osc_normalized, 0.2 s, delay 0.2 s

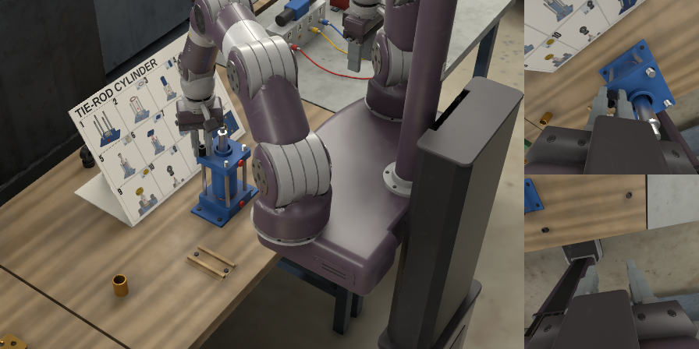R 248 -381 298, -1 1 -100, 0 -100 -1, 46. L 446 -50 172, 0 0 -100, -72 -69 0, 16. Base. Camera -432 974 1321, 42 -60 -67, -82 -57 0

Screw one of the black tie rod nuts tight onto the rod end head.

[0.000, 0.000, 0.000, 0.000, 0.000, 0.000, 0.02, 0.000, 0.000, 0.000, -0.001, 0.000, -0.620, 1.00, 0.000, 0.000, 0.000]
